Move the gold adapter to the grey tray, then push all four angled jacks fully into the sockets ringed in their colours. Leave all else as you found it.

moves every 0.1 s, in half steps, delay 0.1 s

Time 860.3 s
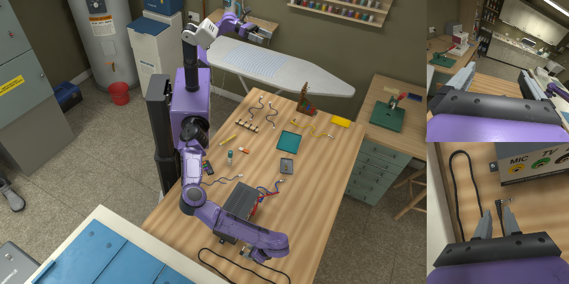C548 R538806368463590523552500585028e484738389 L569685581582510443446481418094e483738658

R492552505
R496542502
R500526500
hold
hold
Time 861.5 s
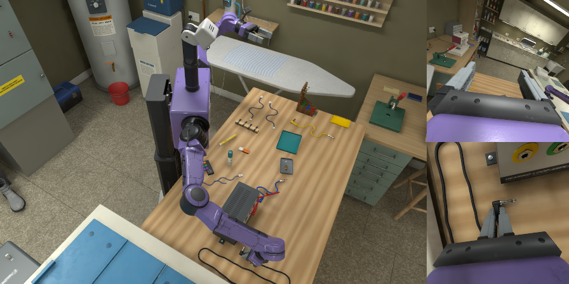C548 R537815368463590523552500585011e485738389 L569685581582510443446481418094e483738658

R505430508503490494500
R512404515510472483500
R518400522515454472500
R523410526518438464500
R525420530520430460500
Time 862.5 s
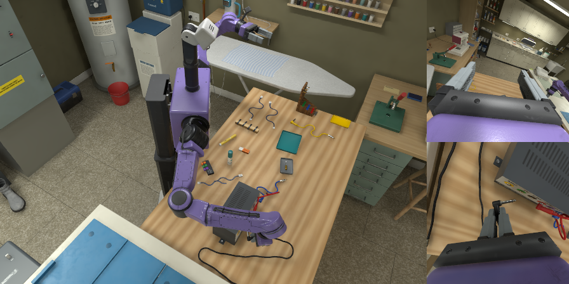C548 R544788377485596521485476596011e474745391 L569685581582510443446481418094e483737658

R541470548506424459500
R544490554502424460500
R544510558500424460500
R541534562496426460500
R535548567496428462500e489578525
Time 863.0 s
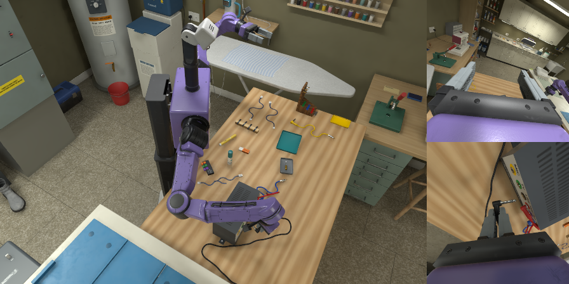C548 R552785386500598519435486574011e472751392 L569685581582510443446481418094e483737658

R515550563495446470500
R496542557496464480500
R486526540 L500500500
hold
hold
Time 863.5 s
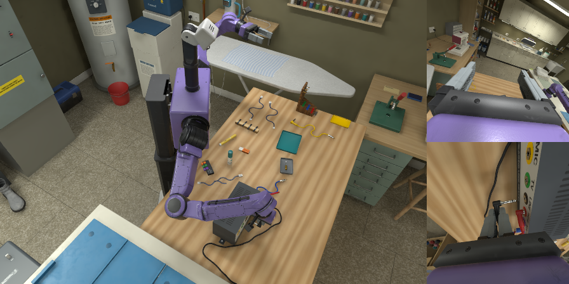C548 R554793397510598518414500552010e469763397 L569685581582510443446481418094e483738658

R498502502
hold
hold
R492502505
R485502508
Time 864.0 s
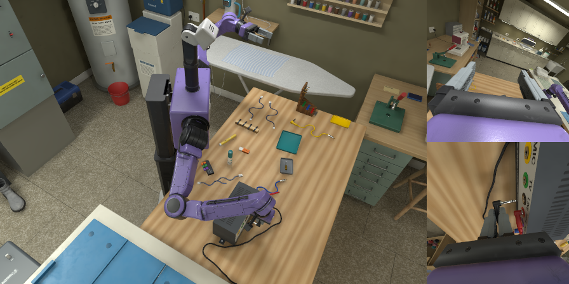C548 R553794398510598518414500551010e468764397 L569685581582510443446481418094e483738658

R479502512
R475502515502502500500
R474500517502506504500
R472500517505510508500
R472500517505512510500
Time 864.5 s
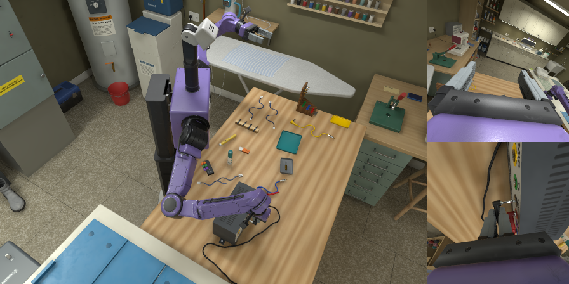C548 R549794400510598518415499553010e465766399 L569685581582510443446481418094e483738658

R474500517505512508500
R472500517
R470500519505506508500
R473500515
R481502512
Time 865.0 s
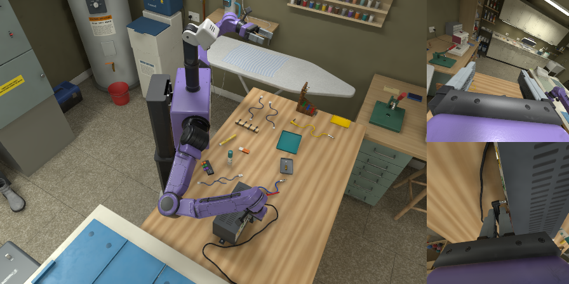C548 R545794402509598519418496557012e461765400 L569685581582510444446481418094e483738658

R487502507505502506500
Re500502502
hold
hold
R490502505
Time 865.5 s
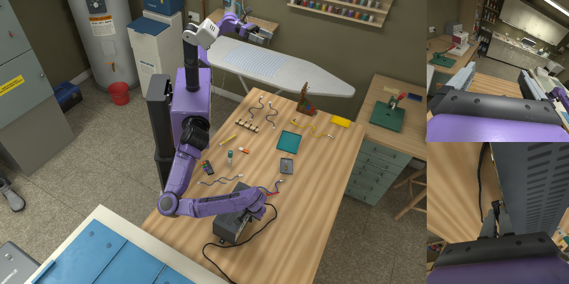C548 R545794403509598520418496557012e460766401 L569685581582510444446481418094e483737658

hold
R490502505500500504510
R496502502498492498505
R498500500495484494500
R493488493495486492500
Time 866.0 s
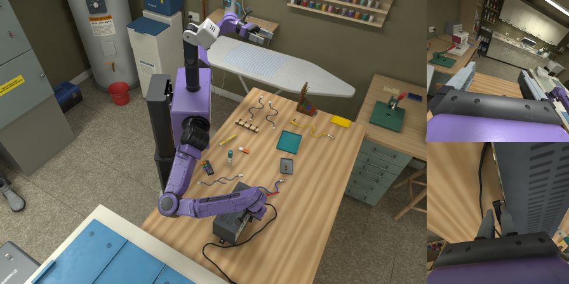C548 R545794403509598519417497556016e460766401 L569686581582510443446481418094e483737658

R492476481
R492474479
R500482482500498500500
R524492477
R547498471 L500500502
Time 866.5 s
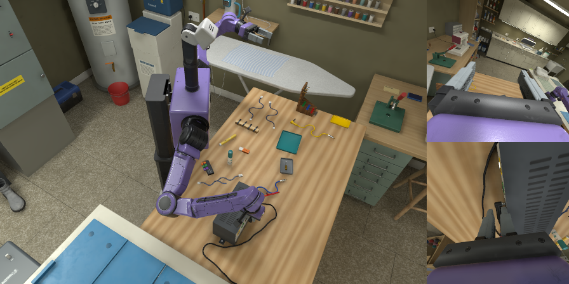C548 R544790400511598518414500552017e460766401 L568685581582510443446481418094e483737658

R543510471
R526522477e524506496
R504532483e505524510
R493534489
R491536491
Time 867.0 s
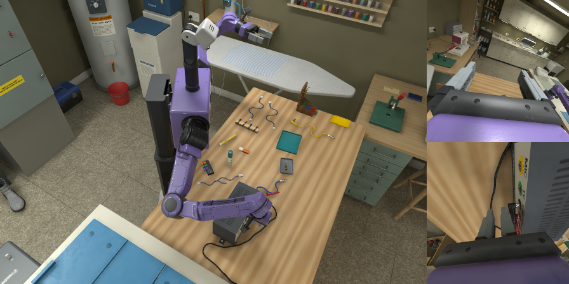C548 R549794395511598518414500551017e465766399 L569685581582510443446481418094e483738658

R489536493 L500500500
R486528499
R481516506
R475506511
R473502513
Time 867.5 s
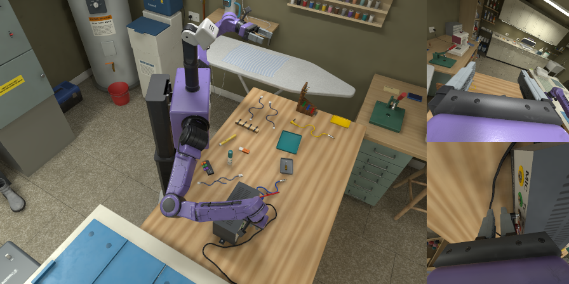C548 R547799395511598518414500551015e463770402 L569685581582510443446481418094e483738658

R475502513
hold
hold
hold
R485502508 L492498503
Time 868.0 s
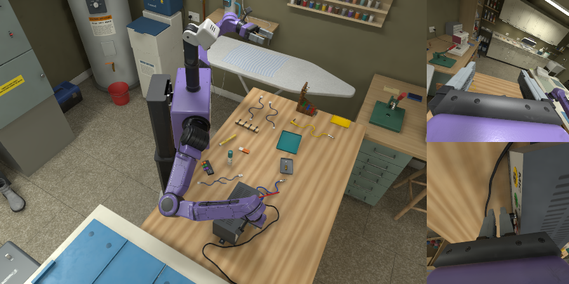C548 R546799395512598518415502552013e461771403 L570686581582510444446481418094e483738658

hold
hold
R485502508
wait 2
R506480495498494502500e519486486 L523526504502500500500
R526456483492492499540e536474474 L557556502506498503500
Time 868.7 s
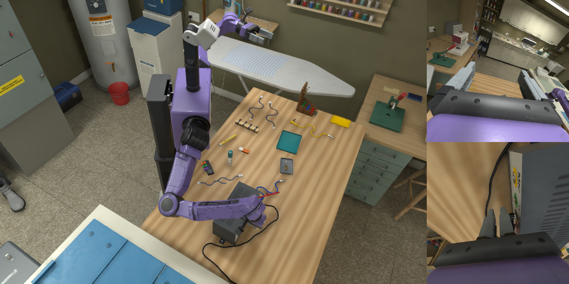C548 R546799395513598517415502552013e460771403 L570686581582510444446481418094e483738658

R537428472475484489540 L586590499511498507500
R539408470456474480539 L602612497517496510466
R520394480445462476500e507480487 L600624500521496512500
R510408485437458476500e500496498 L595632502526496513500
R516430484436452481500 L602642491528498517500
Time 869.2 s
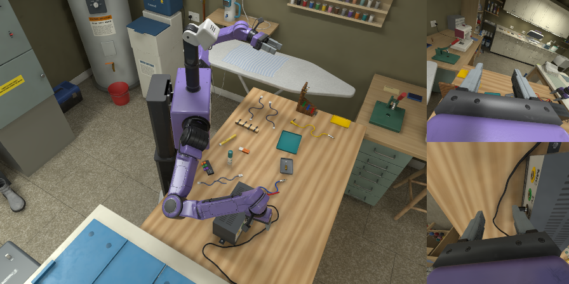C548 R551785391522598497410521537060e464768400 L587704580582520446448486416060e489734658

R522442482436450485500e495514509 L605648483530500519500
R523448486438448488500e493514509 L597652484530504521500
R517446490438446488500e491518513 L585654487530506521500
R515446492439444492500 L575656488529508523500
R521448490439444494500e487514511 L571660483529510523500
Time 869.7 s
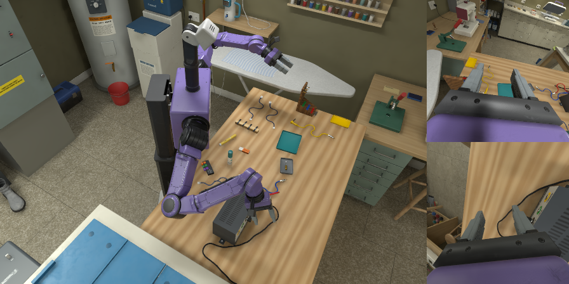C548 R555775388536589470407536497060e464770402 L604730577578539450448495415060e499729657

R529454487441442498500e489510511 L566664477527510525500
R535456486441442498500e493512511 L560666476525512526500
R539456490444440500500e495512509 L548668479521512524500
R542456494444440502500e488496501 L540668480518512522500
R542452498444438502500e488490499 L534670478516512520500
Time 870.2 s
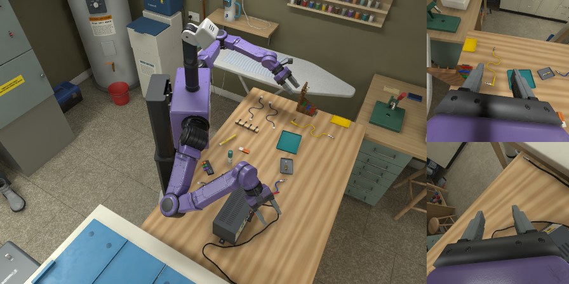C548 R561766386553573456419527448060e462773404 L617761573566559453442501419060e515726651

R543452504446438504500 L530666477514510519500
R537450512456448503500 L528652477510508515500
R532450519468462501500 L524630479
R520462518482478500500 L520602484503502506500
R511476513 L515576486
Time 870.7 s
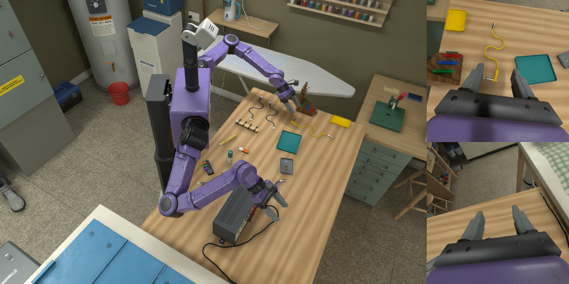C548 R569756387568559456444503417060e462770402 L623792569555570455436500423060e529729643

L509546491
R500496502498498500500
hold
hold
hold
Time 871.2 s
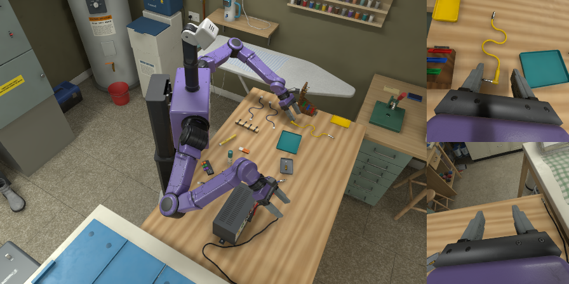C548 R570753388570558457448500414060e463769401 L625802567554571455436500423060e533732640

hold
L505520491500504500477
L510538485500506498468
L512554483500508498500
L512556485
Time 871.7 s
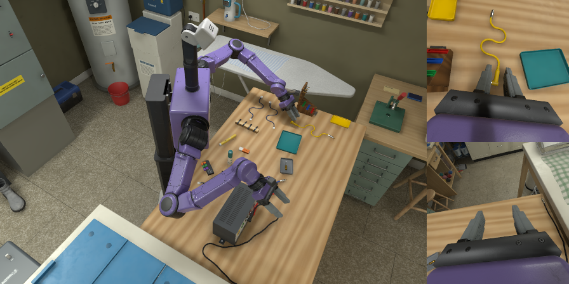C548 R570753388570558457448499414060e463769401 L626805566554571454435500424028e535733639

L507550491500504500500
L503538494
L500524500
hold
hold
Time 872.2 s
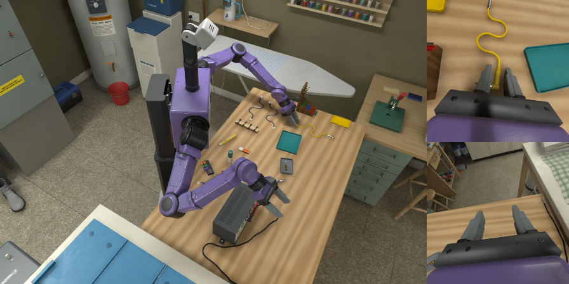C548 R570753388570558457448499414060e463769401 L627813564553571453433500426028e538738636

L500502500500500500472
hold
hold
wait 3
L502464498
L503424492
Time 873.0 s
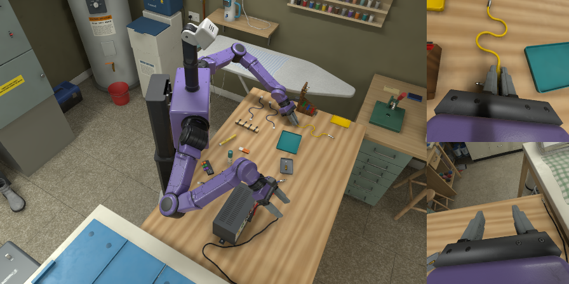C548 R570753388570558457448499414060e463769401 L627814564553571453433500426011e538738635

L506380483
L505358473498498502500
L507348467493486513500
L506348463485470528500
L506358461478456539500e514442476
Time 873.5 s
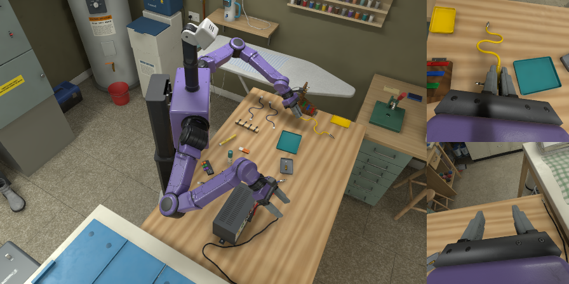C548 R570753388570558457448499414060e463769401 L628790560552571453436497423011e537727636

L506370465475446547500
L505386467473440549500
L505396471475436549500
L503404476475434549500
L504410477477432549500
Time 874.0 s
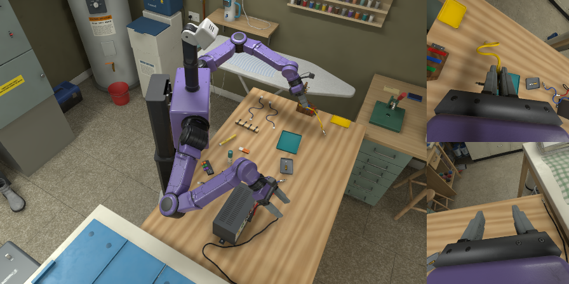C548 R570753388570558457448499414060e463769401 L630768554546578458469470410011e540718631

L504414479479430546500
L502416482480430544500
L503416486480428544500
L503418490482426542500
L504420496484426542500
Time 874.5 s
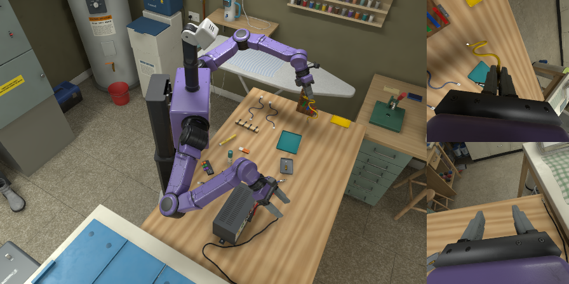C548 R570753388570558457448499414060e463769401 L630750551537587467529455416011e544706619

L504424500486430538500
L504444502489448527500
hold
hold
L500496502
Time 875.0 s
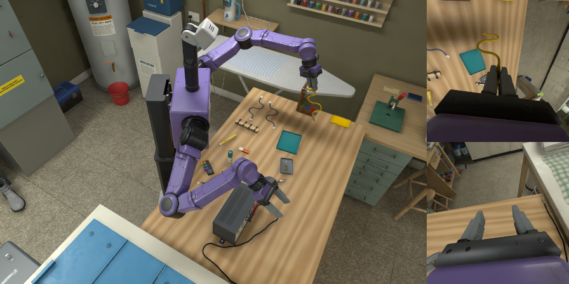C548 R570754388570558457448499414060e463769401 L631739550530591472565459436011e545701611

hold
hold
hold
hold
hold
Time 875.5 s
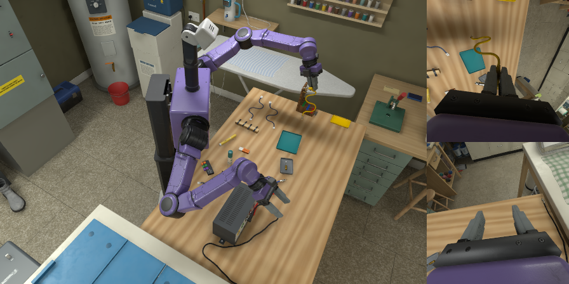C548 R570753388570558457448499414060e463769401 L631738550530591472567459438011e545701611

B500500497
B500500490
B500500480
B500500471
R498500496 L500498496 B500500463
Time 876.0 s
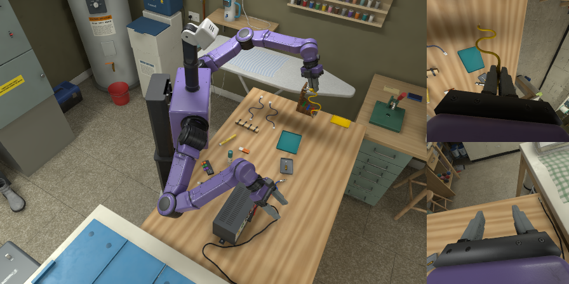C548 R566753386568558455446499416060e459769401 L632738546529591471565459436011e548701609

B500500456
B500500450
L500500498 B500500443
R498500498 B500500437
B500500431
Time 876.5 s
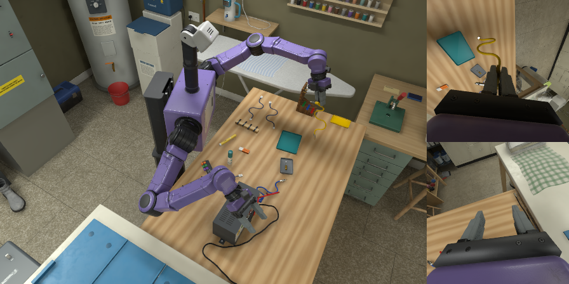C548 R537753369559558443431499428060e433769406 L633738513523591466551459425011e564701589

L498498498 B500500427
R498500500 L498498498 B500500423
B500500420
B500500418
R498500500 B500500417
